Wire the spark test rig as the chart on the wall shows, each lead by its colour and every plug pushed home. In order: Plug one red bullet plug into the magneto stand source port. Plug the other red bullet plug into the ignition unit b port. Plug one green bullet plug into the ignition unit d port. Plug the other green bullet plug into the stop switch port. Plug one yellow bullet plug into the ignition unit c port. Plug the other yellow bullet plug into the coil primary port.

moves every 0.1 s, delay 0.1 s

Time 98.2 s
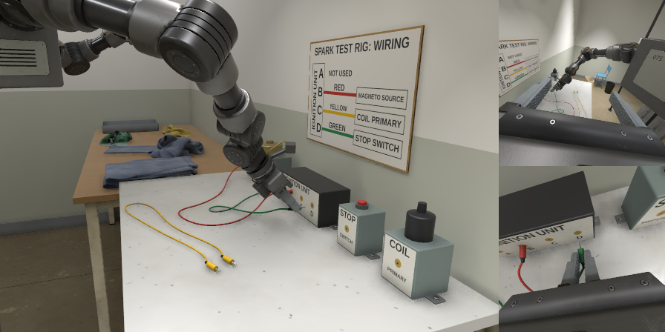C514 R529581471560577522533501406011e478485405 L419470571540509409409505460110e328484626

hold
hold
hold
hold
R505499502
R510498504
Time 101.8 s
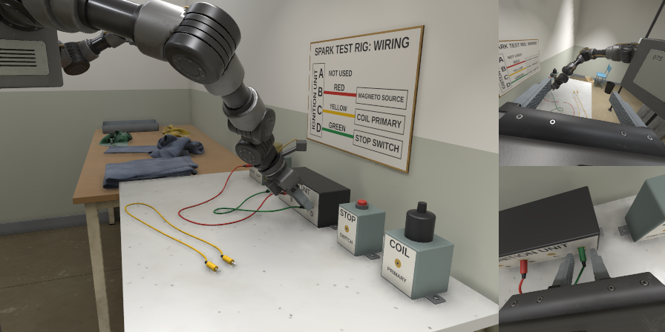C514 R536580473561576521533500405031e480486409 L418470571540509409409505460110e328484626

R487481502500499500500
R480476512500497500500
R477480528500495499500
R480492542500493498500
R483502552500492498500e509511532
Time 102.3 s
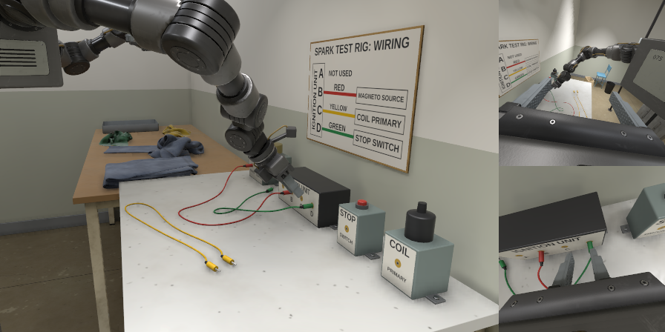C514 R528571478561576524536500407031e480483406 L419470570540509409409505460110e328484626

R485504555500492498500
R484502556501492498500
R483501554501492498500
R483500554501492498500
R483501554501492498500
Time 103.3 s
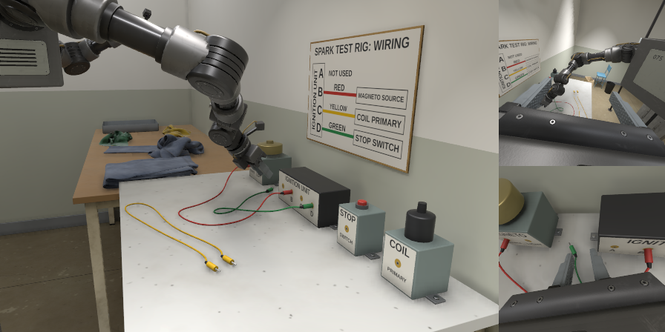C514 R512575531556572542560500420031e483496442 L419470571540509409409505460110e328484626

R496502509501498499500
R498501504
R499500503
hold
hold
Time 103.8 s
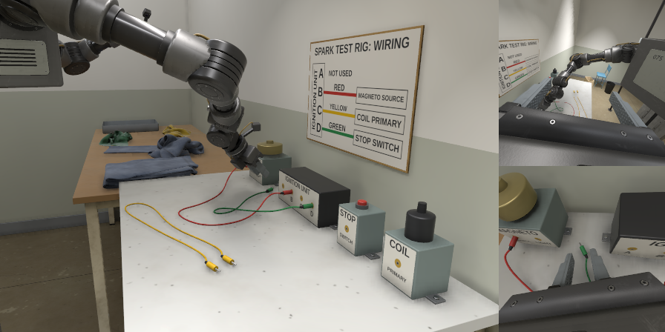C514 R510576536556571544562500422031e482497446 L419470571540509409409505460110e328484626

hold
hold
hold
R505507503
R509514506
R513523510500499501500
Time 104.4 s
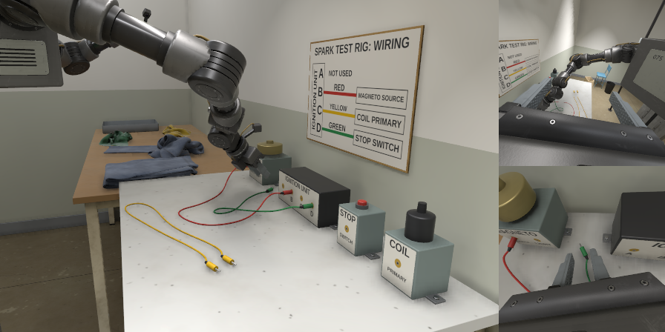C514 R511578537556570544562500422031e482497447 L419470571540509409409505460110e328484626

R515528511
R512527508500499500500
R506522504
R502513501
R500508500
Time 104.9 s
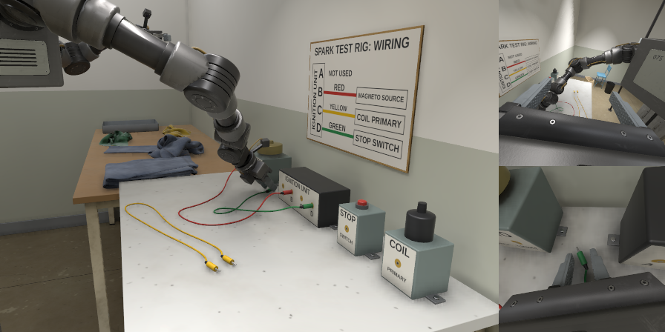C514 R517591541555571545563500423031e478504455 L419470571540509409409505460110e328484626

R500504499
hold
hold
R500502500500500501469
hold
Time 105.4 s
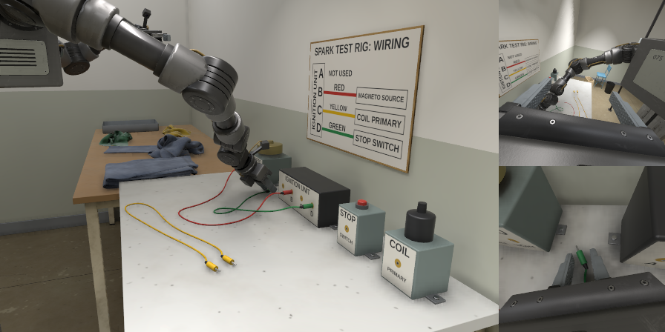C514 R517591541555571545563500423031e478505456 L419470571540509409409505460110e328484626

hold
R498502502
hold
hold
hold
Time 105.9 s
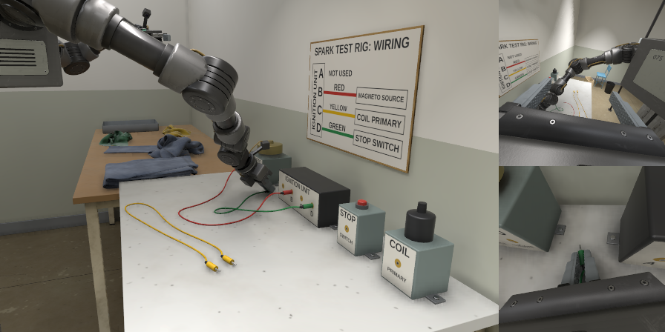C514 R517591541555571545563500422011e478505455 L419470571540509409409505460110e328484626

hold
R493495497
R485488492
R478477485
R472470480500501500500
R474465472500502500500
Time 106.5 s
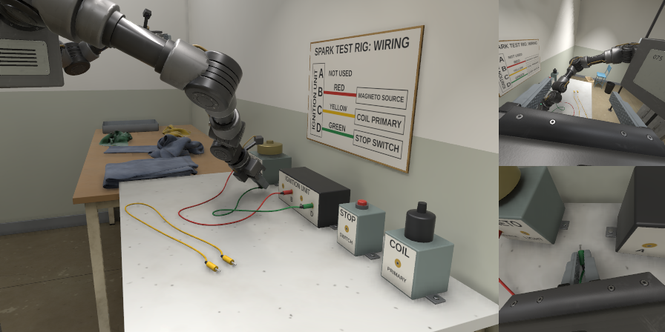C514 R510585537554571545563500423011e480502450 L419470571540509409409505460110e328484626

R480465464500503500500
R492468456500504500500
R501471452500505500500e505476457
R506473450500505500500
R506474448499506500500
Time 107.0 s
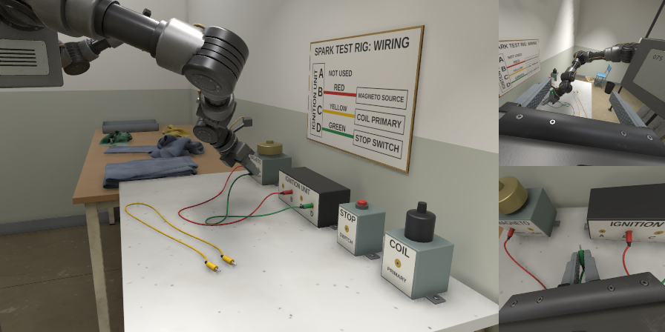C514 R504569516557571541558500419011e483493430 L419470571540509409409505460110e328484626

R507475448499506500500
R508476448500506500500
R511481446500506500500
R512487445500505500500
R515494445500505500500
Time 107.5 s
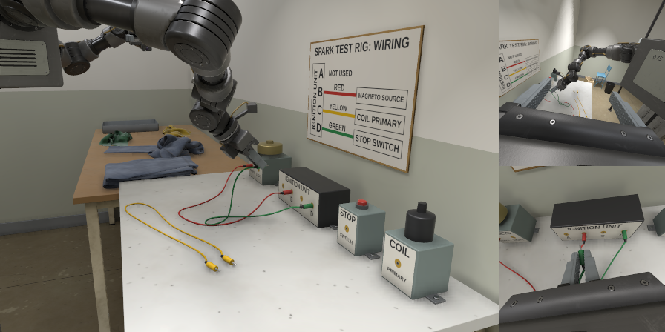C514 R508558490561571535550500413011e480481407 L419470571540509409409505460110e328484626

R517498445500505500500
R519504446500505500500
R520507448500504499500
R521510447500504499500
R520510447500504500500
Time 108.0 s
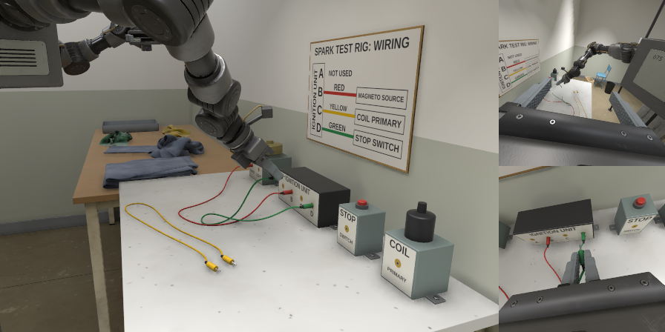C514 R518559463564571530543500410011e471472387 L419470571540509409409505460110e328484626

R521512448500505500500
R521514451500504500500
R522521458500504500500
R522528467500504500500
R521534477500503500500
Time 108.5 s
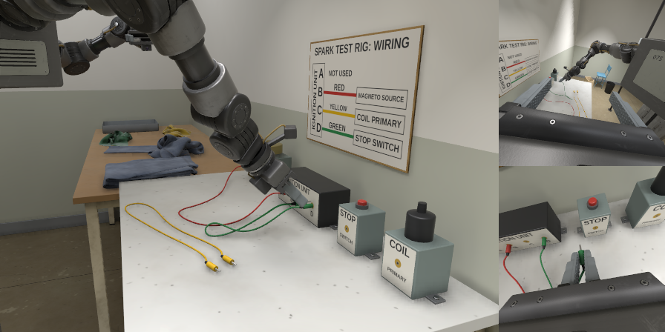C514 R528567438565571526536500407011e466469380 L419470571540509409409505460110e328484626

R521535484500503499500
R521526492e511518518
R520515500
R517504504
R510502503
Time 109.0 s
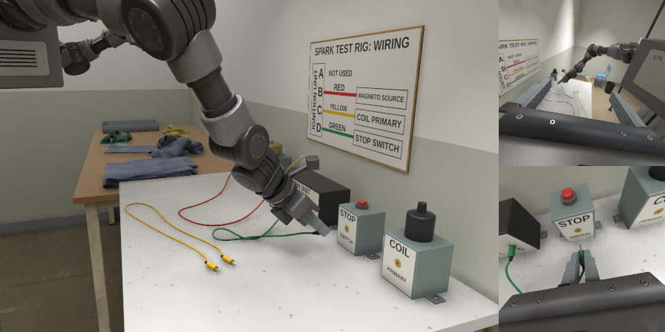C514 R539580433567570524533500406011e471477388 L419470571540509409409505460110e328484626

R506499503
R504499502
R503499501
hold
hold
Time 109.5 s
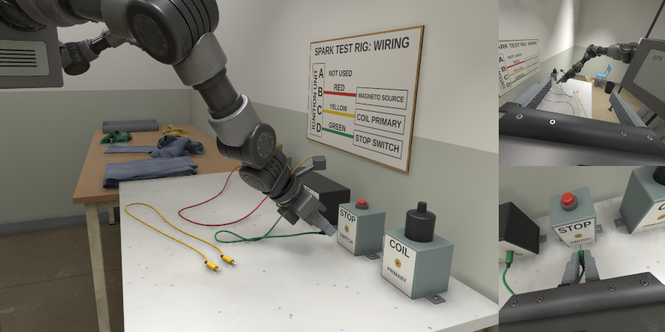C514 R542580434567571523533500406011e472479390 L419470571540509409409505460110e328484626

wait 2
R500500500
R503500501
R508500503
R512500505
R511501505499500501500
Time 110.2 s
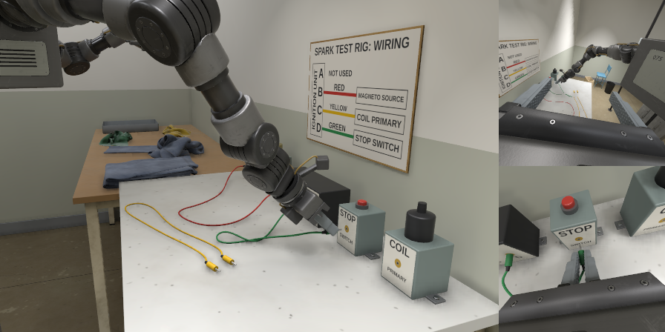C514 R544580435567570523533500406011e472479390 L419470571540509409409505460110e328484626

R509501504
R508500503
R507499503
R506500502
hold
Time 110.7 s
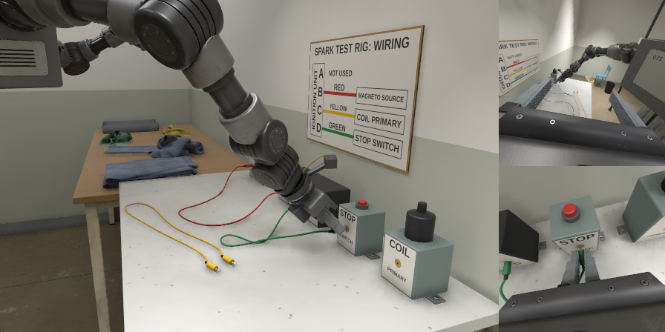C514 R548580436566572523533499406011e474480393 L418470570540509409409505460110e328484626

hold
hold
R505500502
R508500503
R510500504
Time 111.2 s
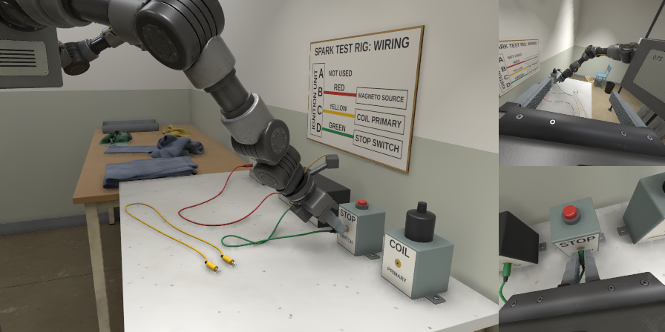C514 R549580437566572523533499406011e474481394 L418470571540509409409505460110e328484626

R511500504
hold
hold
hold
hold
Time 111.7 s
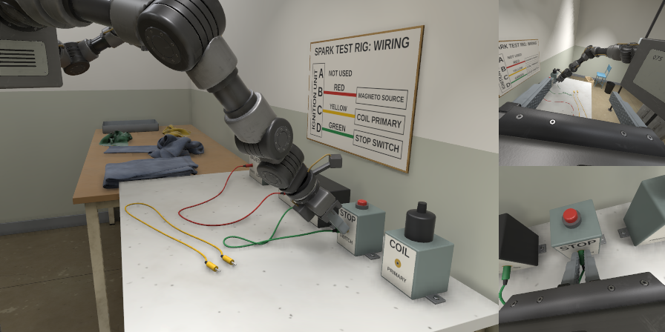C514 R550580437566572523533499406011e474481394 L418470570540509409409505460110e328484626

R502500501
R499500500
R498500500
hold
hold
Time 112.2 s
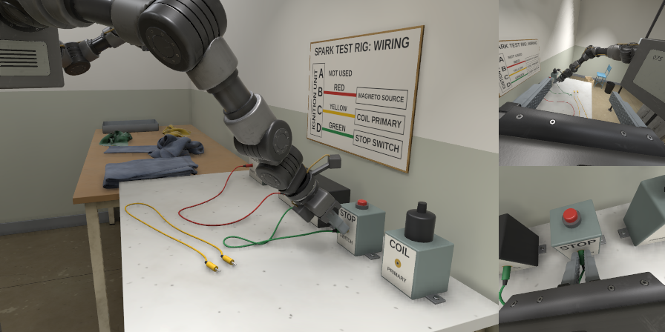C514 R550580437567571523533499405011e474481394 L419470571540509409409505460110e328484626

hold
hold
R498500500501500500520
hold
hold
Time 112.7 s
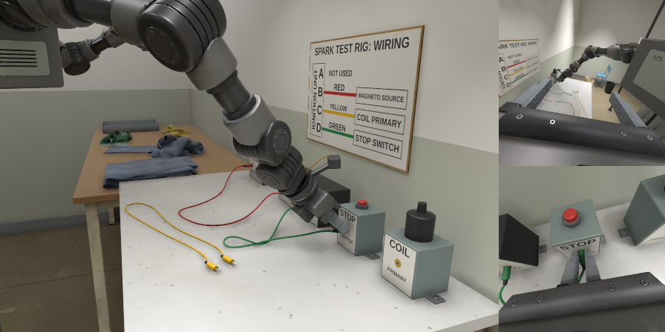C514 R550580437567571523533500405021e474481394 L419470571540509409409505460110e328484626

hold
R497495499
R493488498
R484480499500501499500
R473476503501505497500
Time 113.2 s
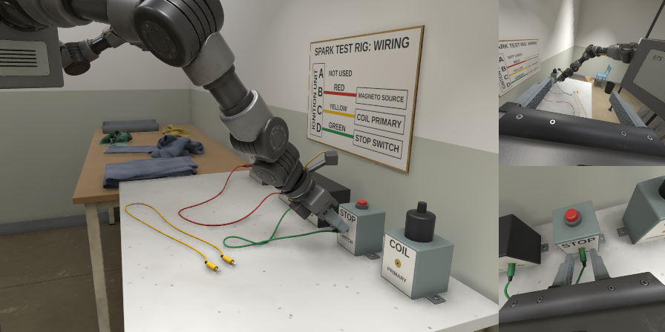C514 R548577437567571523532500405031e473479392 L419470571540509409409505460110e328484626

R464480509502509496500
R460492515503514495500
R459500516504517495500
R457503510504519497500
R456502502503519499500
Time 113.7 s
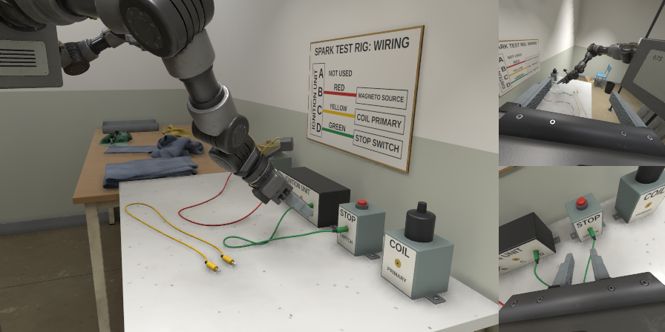C514 R529571442575565511512503401031e471476387 L419470571540509409409505460110e328484626

R455501495502519500500
R461501493501516501500
R473501494501511501500
R484501496500508501500
R488502496500506501500
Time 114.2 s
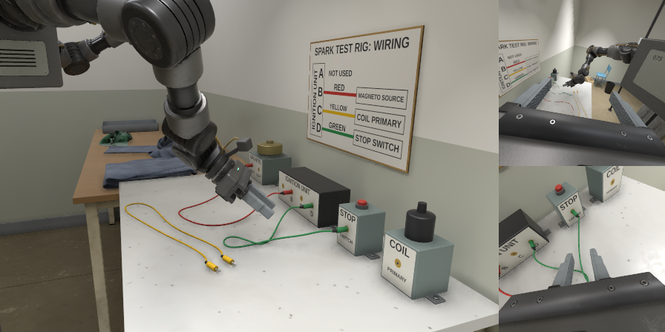C514 R510571439575565492484506401031e471481389 L419470571540509409409505460110e328484626

R488502496500505501500
R486502496500505502500
R485502497500505502500
R487501497500505501500e490519497
R489502500500504501500e485528496
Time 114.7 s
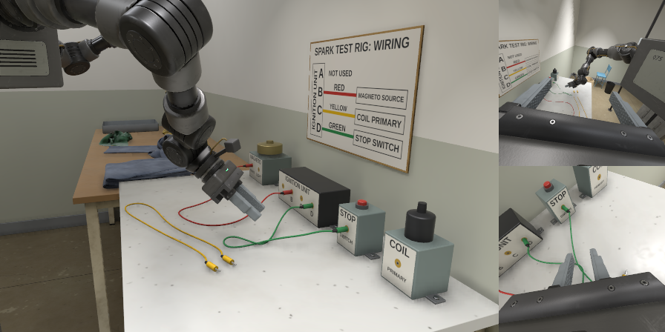C514 R504572438573567487477506403031e470483388 L419470571540509409409505460110e328484626

R491502497500504501500e479534494
R491503496500504502500e474538491
R492501496500504501500e469539490
R492501493499504501500e464538488
R492501493499504500500e464533490
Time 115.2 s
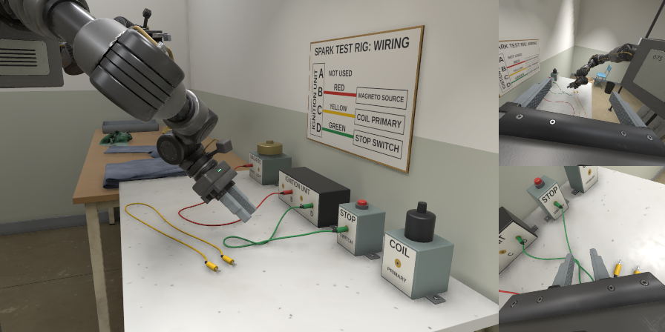C514 R499573437570569482471506405031e459499385 L419470571540509409409505460110e328484626

R492500494499504500500e466529492
R492500496499504500500e469526495
R491501496500504501500e472522496
R491500497500504501500e475518498
R482502494500507502500e459530501
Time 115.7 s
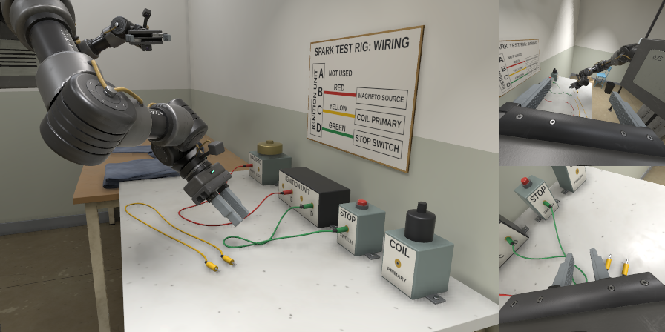C514 R495573434568570477464504407031e442513380 L419470571540509409408505460110e328484626

R469505487499512503500e439542505
R466506485498513504500e443537507
R474504489498510503500e463522507
R486502494499506501500
R493502497500503501500
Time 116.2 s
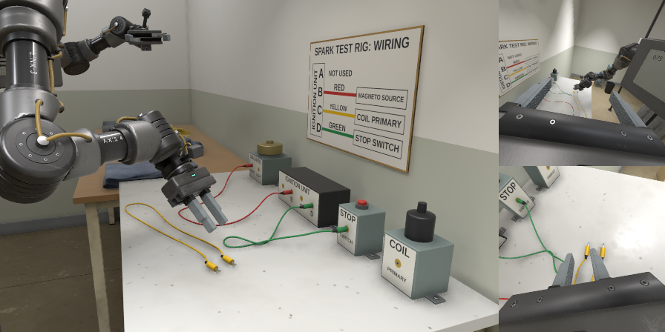C514 R482576428558573464448500415031e418529382 L418470571540509409409505460110e328484626

R497501499500502501500
hold
R498500500
hold
hold
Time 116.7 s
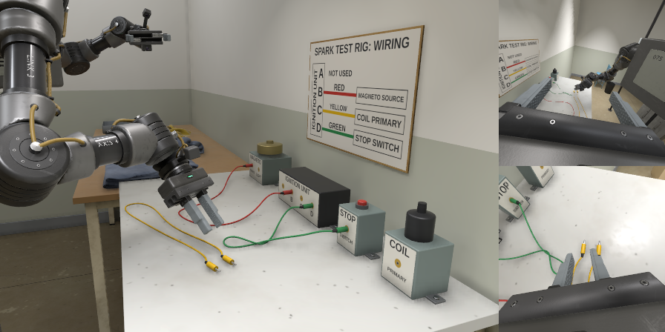C514 R481576428557573463446499416031e416531383 L419470571540509409409505460110e328484626

hold
hold
R505506497500499499500
R511514494500498499500
R517523492500497500500
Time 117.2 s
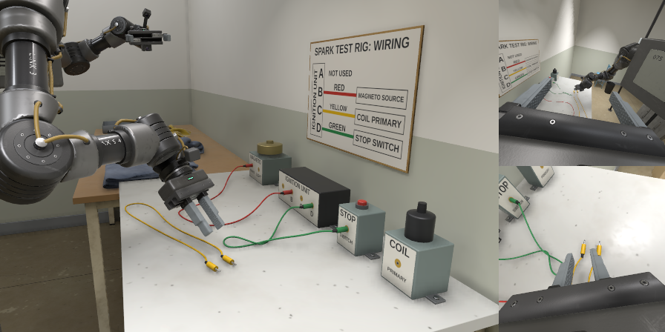C514 R482578427558573464447500415031e418529382 L418470571540509409409505460110e328484626

R519529492
R514528492
R508523493501499500500
R501515496
R499508497500500501500
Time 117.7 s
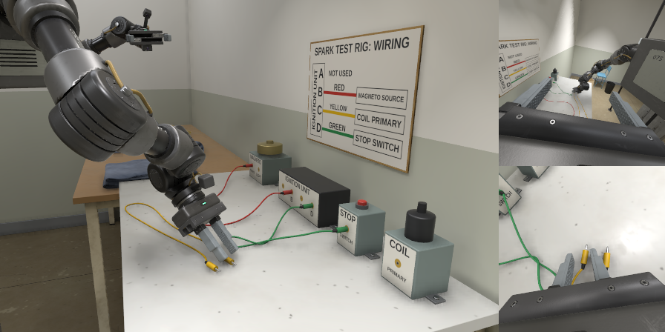C514 R489590424560572465450500414031e445512381 L419470571540509409409505460110e328484626

hold
hold
hold
R500501500500500500469
hold
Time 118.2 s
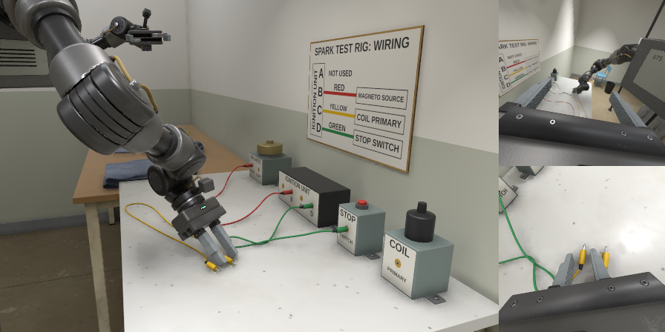C514 R488591423559573465449500414031e448510382 L419470571540509409409505460110e328484626

hold
hold
hold
hold
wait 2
R501491503500499500500
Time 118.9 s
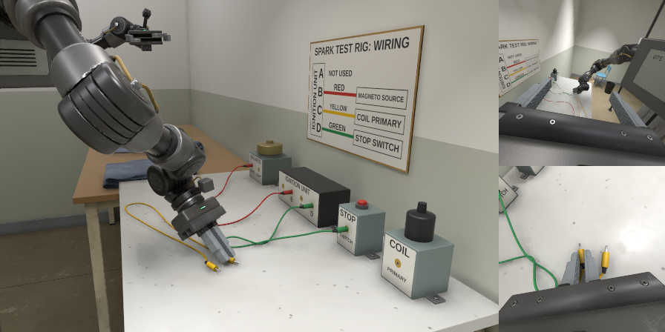C514 R488591424559573465449500414011e449510382 L419470571540509409409505460110e328484626

R502479506500498500500
R505466513500495500500
R508460520500491500500
R514466532499486499500
R519477542499482498500
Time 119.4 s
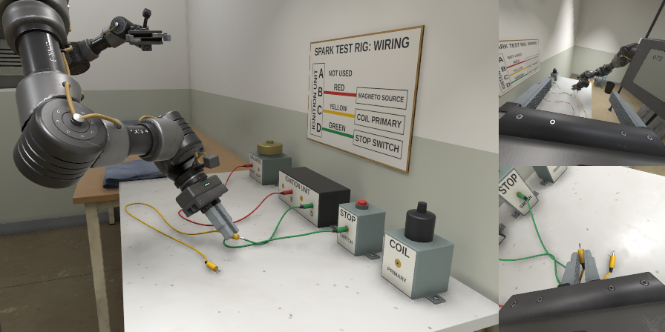C514 R491577431562574473460500408011e429525382 L418470570540509409409505460110e328484626

R523485550500480499500
R522492550501480501500
R519494548501480501500
R516495542500481500500e563446509
R515497541500481500500
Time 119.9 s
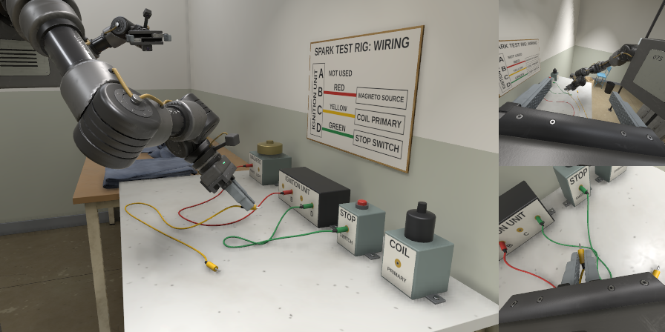C514 R502572456569573495493499400011e455511390 L419470571540509409409505460110e328484626

R515499543501480501500
R517500546501479501500
R517502547501479500500
R522509542501482500500
R528518531501487500500
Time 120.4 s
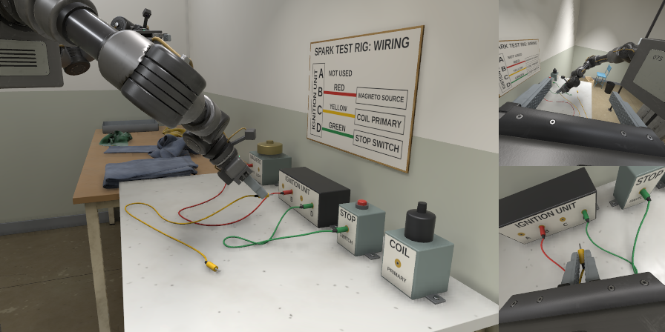C514 R509573476566573516524499403011e466503396 L419470571540509409409505460110e328484626

R530520521501492500500
R528514514
R522506509
R514502506
R507500503
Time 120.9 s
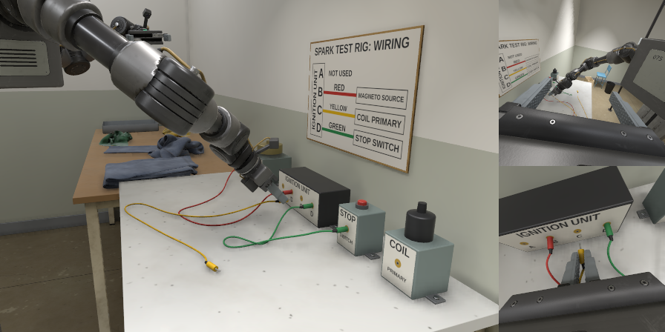C514 R523580484564573522533500406011e468507404 L419470571540509409409505460110e328484626

R504499502
R503499501
R502500501
hold
hold
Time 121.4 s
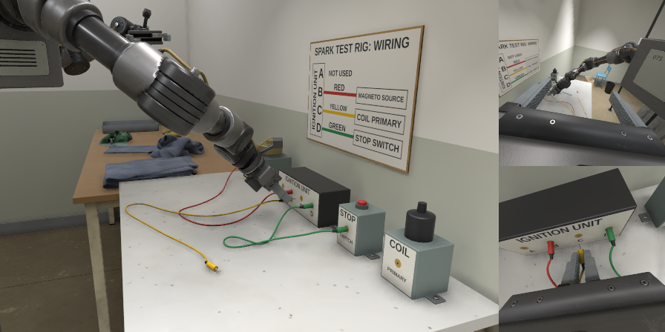C514 R525580485565573522533500406011e468508406 L419470571540509409409505460110e328484626

hold
R505500501
R510500503
R512500504
R510500504
R508500503
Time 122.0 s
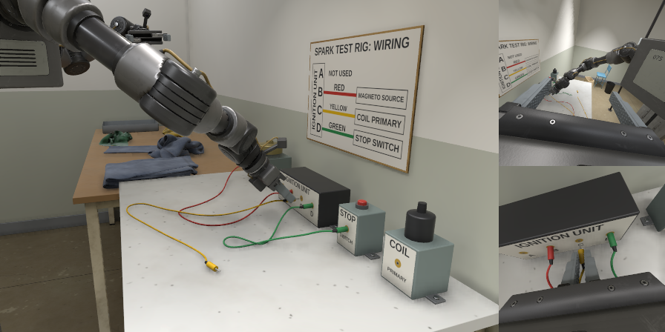C514 R528580486565573522533500406011e469508408 L419470571540509409409505460110e328484626

R507500502
R506500502
hold
hold
hold
